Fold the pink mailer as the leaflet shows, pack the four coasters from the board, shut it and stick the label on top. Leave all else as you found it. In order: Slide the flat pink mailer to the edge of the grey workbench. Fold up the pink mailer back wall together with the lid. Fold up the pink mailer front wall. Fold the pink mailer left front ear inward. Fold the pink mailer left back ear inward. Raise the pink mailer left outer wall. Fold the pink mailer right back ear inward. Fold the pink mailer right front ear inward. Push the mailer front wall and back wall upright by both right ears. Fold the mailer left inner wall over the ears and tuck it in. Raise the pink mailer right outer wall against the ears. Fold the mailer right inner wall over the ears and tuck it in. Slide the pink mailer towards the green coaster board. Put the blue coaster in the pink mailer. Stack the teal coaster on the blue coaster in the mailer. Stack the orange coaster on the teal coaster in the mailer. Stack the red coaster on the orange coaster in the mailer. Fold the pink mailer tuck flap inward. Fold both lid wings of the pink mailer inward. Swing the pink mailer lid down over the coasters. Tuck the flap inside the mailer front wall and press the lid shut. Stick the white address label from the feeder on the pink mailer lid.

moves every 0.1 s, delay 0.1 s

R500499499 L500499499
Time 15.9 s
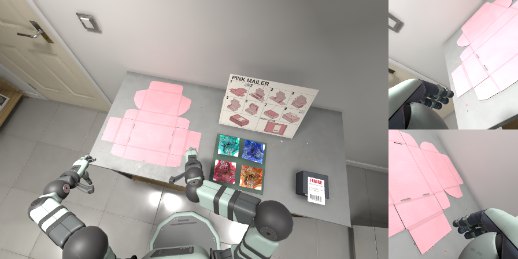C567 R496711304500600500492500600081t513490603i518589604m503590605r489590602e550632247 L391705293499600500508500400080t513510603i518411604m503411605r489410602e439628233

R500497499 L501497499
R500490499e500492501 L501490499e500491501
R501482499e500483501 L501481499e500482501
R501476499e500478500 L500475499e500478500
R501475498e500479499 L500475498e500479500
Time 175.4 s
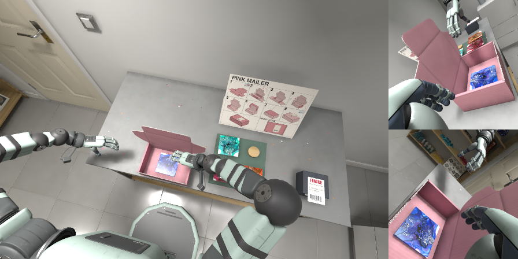C567 R495708300496600502412496547081t513472592i518606593m504607594r490607591e545605254 L401714318524595482406518470078t512506605i517416605m504415606r489415602e344619281

R528471503500518500500
R526476505500519500500e509488475
R524481506500519500500e507492479
R522488506500519500500e504494486
R521495505500519499500e502497492
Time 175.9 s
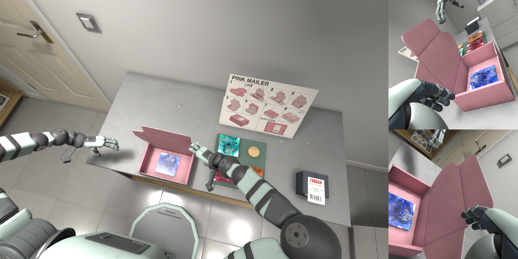C567 R510693302497600504433495574081t513472592i518606593m504607594r490607591e551597238 L401714318524595482406518470078t512506605i517416605m504415606r489415602e344619281

R520502505500519499500
R520508505500519500500
R520515505500518500500
R519520506500518500500
R519525507500519499500
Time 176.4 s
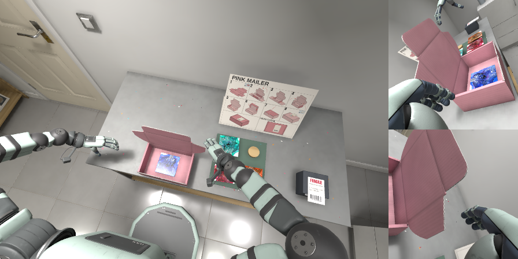C567 R521695305498600504464496593081t513472592i518606593m504607594r490607591e553597236 L401714318524595482406518470078t512506605i517416605m504415606r489415602e344619281

R519529508500519499500
R520533511500519500500
R521536515500519500500
R523538521501517499500
R524538525501515499500
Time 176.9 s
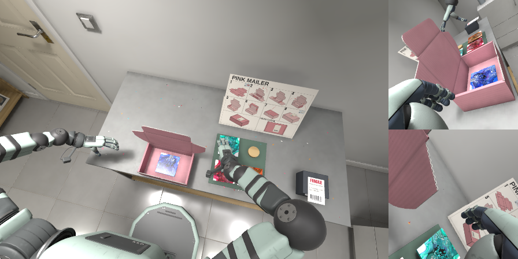C567 R532712312500600504499496600081t513472592i518606593m504607594r490607591e552608248 L401714318524595482406518470078t512506605i517416605m504415606r489415602e344619281

R523538527500513500500
R521535525500511500500
R513521515501506500500
R504506504501502500500
R501499499
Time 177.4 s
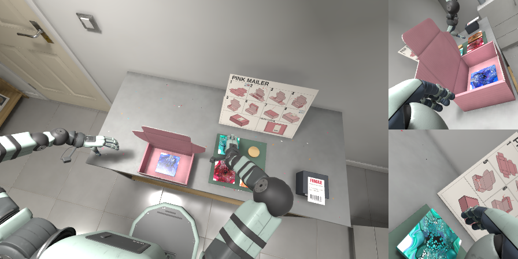C567 R543731325501600504521496598081t513472592i518606593m504607594r490607591e549624260 L401714318524595482406518470078t512506605i517416605m504415606r489415602e344619281

hold
R501501501t500498498i500502498m500502498r500503498
R504512511500498500500t500497497i500504497m500504497r500504496
R507523521500497500500t500497497
R507529522500496500500
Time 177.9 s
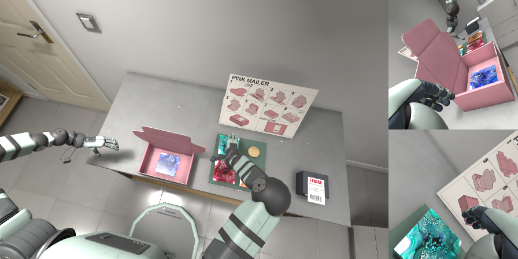C567 R544734328501600504519496598081t513470590i518609591m504610592r490610588e547631263 L401714317524595482406518470078t512506605i517416605m504415606r489415602e344619281

R506528518500497500500
R503525510
R501521502
R500512498
hold
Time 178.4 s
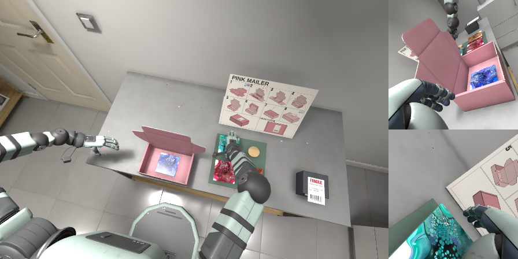C567 R546748335501600504516496599081t513469589i518610590m504611591r490611587e543644267 L401714318524595482406518470078t512506605i517416605m504415606r489415602e344619281

R500500499
hold
Rt500502502i500498502m500497502r500499502
Rt500505504i500495504m500494504r500495505
Rt500508507i500492507m500491507r500492507
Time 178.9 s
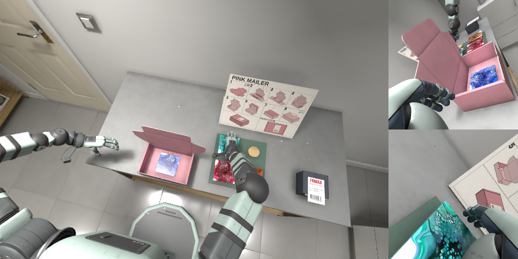C567 R546749335501600504516496599081t513470590i518609591m504609592r490610588e543644267 L401714318524595482406518470078t512506605i517416605m504415606r489415602e344619281

Rt500510508i500490508m500490508r500490508
Rt500508506i500489508m500489508r500489507
Rt500503503i500488507m500489507r500489507
Rt500496496i500495502m500499499r500497502
Rt499502499i500494502m500500498r500498500
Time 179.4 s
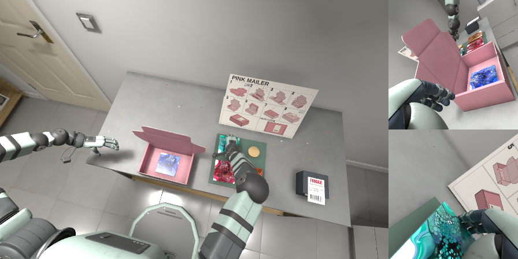C567 R546748335501600504516496599081t513477597i518599600m504598602r490598598e543644267 L401714318524595482406518470078t512506605i517416605m504415606r489415602e344619281

Rt499508502i500493502m500500498r500497501
Rt500510504i500495501m500497500
R501500498t500509505i500491504m500493503r500498501
Rt499508504i500489505r500495502
Rt498508503
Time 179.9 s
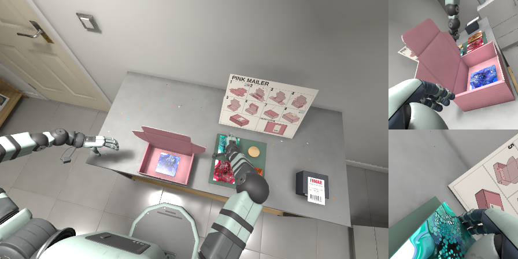C567 R546748335501600504516496599081t514480598i518598599m504597601r490597599e543644267 L401714317524595482406518470078t512506605i517416605m504415606r489415602e344619281

Ri500490504
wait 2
Rt499504502i500495502m500497501r500497501
Rt500499500i500499500m500499500r500499500
Rt498499500i500501500m500500499r500501500
Rt500499499m500501499r500501499
Rt500499499i500500499r500501499
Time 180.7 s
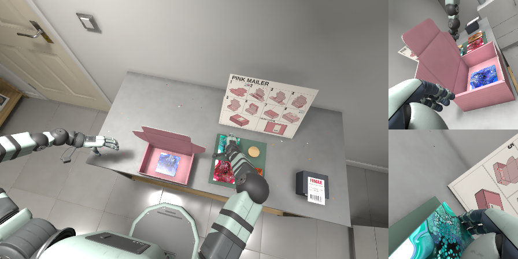C567 R546748335501600504516496599081t514479598i518600599m504598601r490598598e543644267 L401714318524595482406518470078t512506605i517416605m504415606r489415602e344619281

Rt501499498i500500499m500501499r500501499
Rt498496496i500506495m500505496r500505497
Rt496492492i500509491m500508494r500509493
Rt497492490i500511488m500509493r500509493
Rt500496496i500507492r500506495
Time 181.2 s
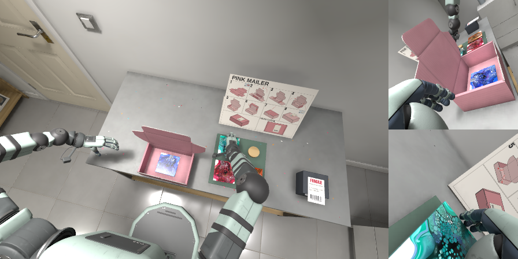C567 R546749335501600504516496599081t512471590i518607592m503606595r489606592e543644267 L401714318524595482406518470078t512506605i517416605m504415606r489415602e344619281

Rt501499500i500501498
Rt501500502i500498502
R500500499
R500501499
R500502499
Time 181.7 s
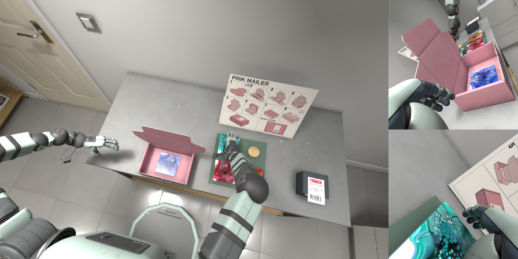C567 R546749335501600504516496599081t512470591i518608591m503609592r489609590e543644267 L401714318524595482406518470078t512506605i517416605m504415606r489415602e344619281

hold
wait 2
Rt500503502i500498502m500497503r500496503
Rt500507505i500494505m500493506r500492506
Rt500510507i500491507m500490507r500490507
Rt500505504i500490507m500489507r500489507
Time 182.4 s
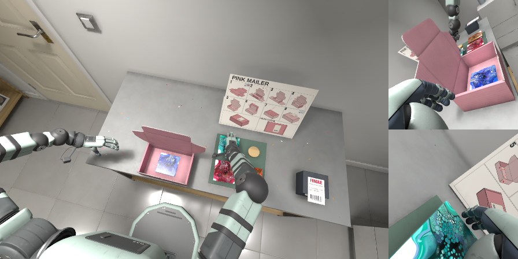C567 R546749335501600504516496599081t512472592i518606593m503606595r489605593e542645267 L401714318524595482406518470078t512506605i517416605m504415606r489415602e344619281

Rt500496496i500489507m500489507r500489507
Rt500497497i500499500m500500499r500499500
Rt500505503i500499500m500502498r500499500
Rt500509506i500497500m500500498r500499500
Rt500506504i500497501m500499500r500499500
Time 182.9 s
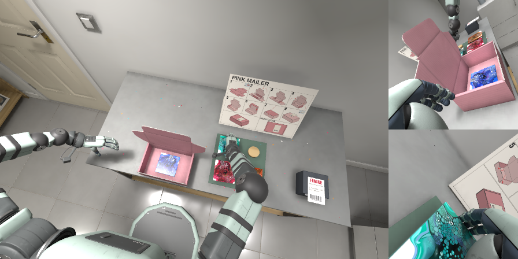C567 R546749335501600504516496599081t513473593i518599598m503598600r489597598e542645267 L401714318524595482406518470078t512506605i517416605m504415606r489415602e344619281

Rt499501499r500498501
Rt498500499i500495502r500497501
Ri500494503
Rt499505503i500490505m500494503r500496501
Rt499506503i500489505m500493503
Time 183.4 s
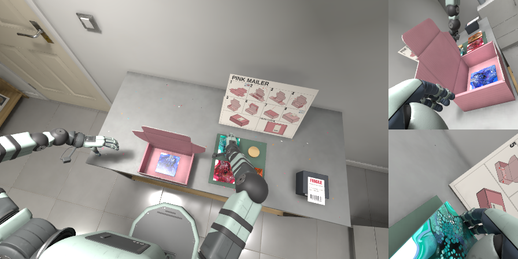C567 R546749335501600504516496599081t513478596i518599598m503598600r489597598e542645267 L401714318524595482406518470078t512506605i517416605m504415606r489415602e344619281

Rm500494502
hold
hold
R500486499
R499471499500499500500t497503501r501496502e508477496
R493458499501497500500
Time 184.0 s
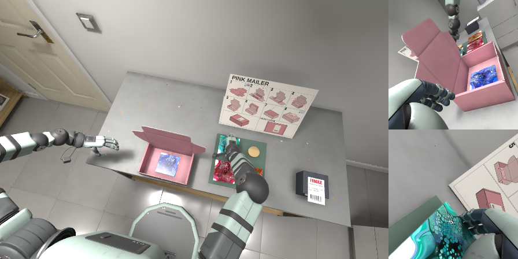C567 R546747335501600504516496599081t514480598i518598599m503597601r489597598e543643267 L401714318524595482406518470078t512506605i517416605m504415606r489415602e344619281

R485452497501496500500
R479450496500494500500t497502501i500488505r500494502
R477450496499493500500
R476450496500493500500
R475450497500493500500
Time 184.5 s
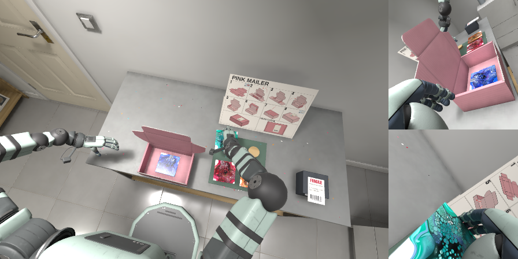C567 R538723334500600504507496600081t513479598i518598599m503597601r489596599e545621262 L401714317524595482406518470078t512506605i517416605m504415606r489415602e344619281

R475451497500492500500
R476451496500492500500
R476451496500493500500e492471485
R475450496500493501500
R475451495499492501500
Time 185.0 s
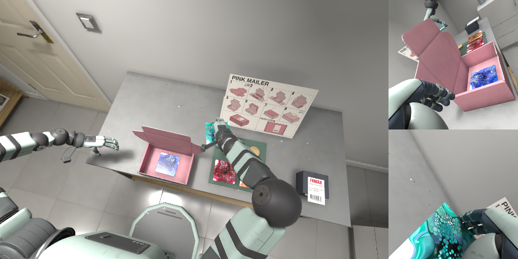C567 R524696333500600505493495600081t513479598i518598600m503596601r489596599e541601255 L401714318524595482406518470078t512506605i517416605m504415606r489415602e344619281

R474452494499491500500
R473455489500489500500
R471460484500486500500i500488504r501494502
R473469478500483500500
R475479474500482500500
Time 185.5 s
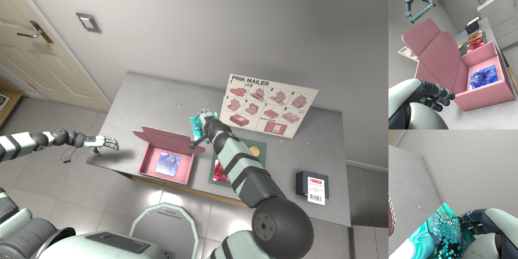C567 R509672328499600504474496596081t513479598i518597600m503596601r489596599e536587244 L401714318524595482406518470078t512506605i517416605m504415606r489415602e344619281

R477487473500481501500
R479494474500481501500
R480500475500481501500
R480504477500481500500
R481507478500481500500
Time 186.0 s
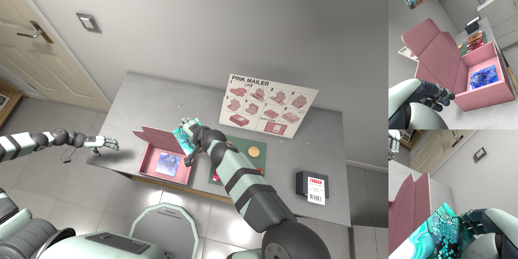C567 R496666315498600504442496581081t513479598i518597600m503596601r490596599e538584237 L401714318524595482406518470078t512506605i517416605m504415606r489415602e344619281

R481511480500481500500
R482516482500481501500
R482520483500482501500
R481525485500482500500e499514521
R480530487500481500500
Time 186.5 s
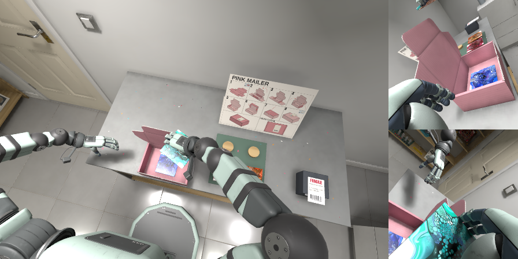C567 R484675304496600503415496553081t513479598i518597600m503596601r490596599e539588243 L401714318524595482406518470078t512506605i517416605m504415606r489415602e344619281

R481538491500483500500i499488504m501495501r500494502
R480544495500486500500
R482548500500490500500
R485549505500494500500
R487550508500497501500
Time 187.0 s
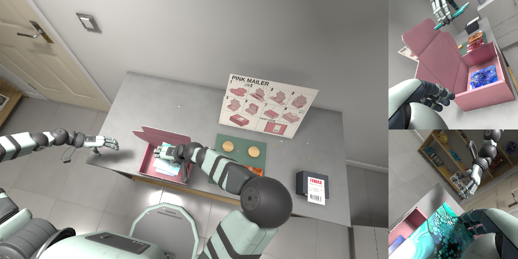C567 R473698302496600501404496529081t514479598i518597600m504596601r489595599e532603262 L401714318524595482406518470078t512506605i517416605m504415606r489415602e344619281

R487551509500498501500
R488551509501498500500
R489550508
R491550507501499500500
R494550505
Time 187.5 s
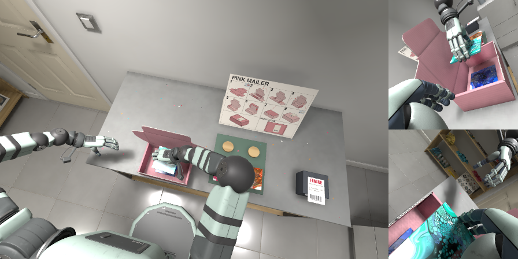C567 R466727308496600501403496525081t514479598i518597600m504596601r489595599e524626275 L401714318524595482406518470078t512506605i517416605m504415606r489415602e344619281

R497547502500500500500
R499542499e494541503
R501532498
R501521498
R500510499
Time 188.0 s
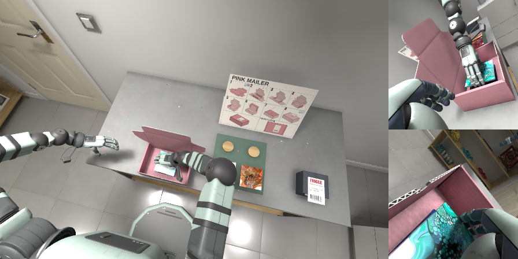C567 R465748309496600501403496525081t514479598i518597600m504596601r489595599e521644278 L401714318524595482406518470078t512506605i517416605m504415606r489415602e344619281

hold
hold
hold
hold
hold
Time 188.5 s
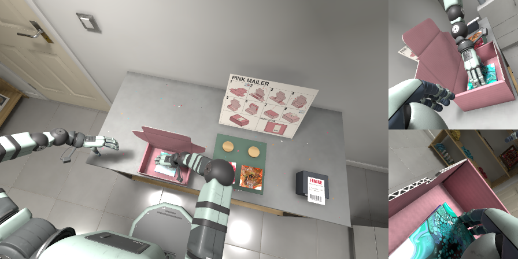C567 R465751309496600501403496525081t514479598i518597600m504596601r489595599e520646278 L401714318524595482406518470078t512506605i517416605m504415606r489415602e344619281

hold
R502498498
hold
R501499499
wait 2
Rt498502501i500494502m500498501r500498501
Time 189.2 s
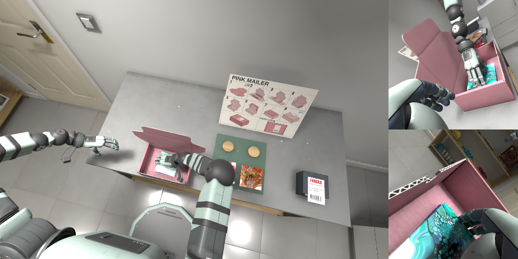C567 R465751309496600501403496525081t514479598i518597600m504596601r489595599e520646278 L401714318524595482406518470078t512506605i517416605m504415606r489415602e344619281

Rt499500500i500500501m500500501r500500501
Rt500499500i500501500m500500499r500501500
Rt498499499m500500499r500500499
Rt500499499i500499499m500501499r500501499
Rt502499499i500500499m500502499r500501499
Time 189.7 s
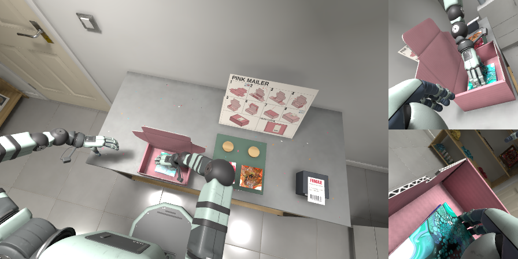C567 R465751309496600501403496525081t513477597i518599599m504598600r489597598e520646278 L401714318524595482406518470078t512506605i517416605m504415606r489415602e344619281

Rt500496496i500505496m500505496r500505496
Rt499493493i500508494m500508494r500509493
Rt498496496
Rt499499499i500503498
Rt500501501
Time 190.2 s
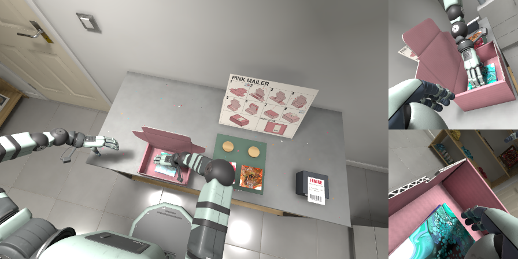C567 R465751309496600501403496525081t513471591i518606593m504606595r489606591e520646278 L401714318524595482406518470078t512506605i517416605m504415606r489415602e344619281

Rt500501501
R501493499
R501481499
R503468498500501500500
R508458495500504500500
R518461492500509500500
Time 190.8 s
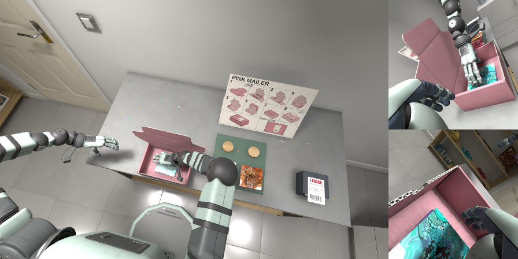C567 R466743309496600501403496525081t513472593i518606593m504607594r489607591e522639277 L401714318524595482406518470078t512506605i517416605m504415606r489415602e344619281

R529473488500514500500
R536485486500517500500e532483483
R538491486500518500500e534491481
R538494486500518500500
R539495485500518500500
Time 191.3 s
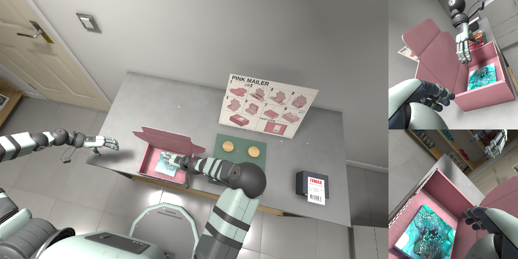C567 R483730303496600502415496552081t513472593i518606593m504607594r489607591e540624267 L401714318524595482406518470078t512506605i517416605m504415606r489415602e344619281

R541494485500518500500
R544493485500518500500
R547491485500518500500
R549490486500517500500
R550490487500516500500
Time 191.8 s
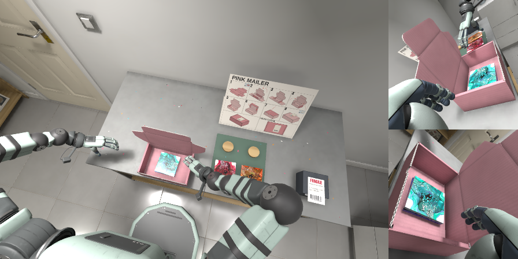C567 R507726295497600503438496578081t513472593i518606593m504607594r489607591e557620250 L401714318524595482406518470078t512506605i517416605m504415606r489415602e344619281

R550490487500515500500
R550491486500516500500e520494460
R550493485500517499500e518496459
R549496485500517499500e514498462
R549498485500517500500e510500467
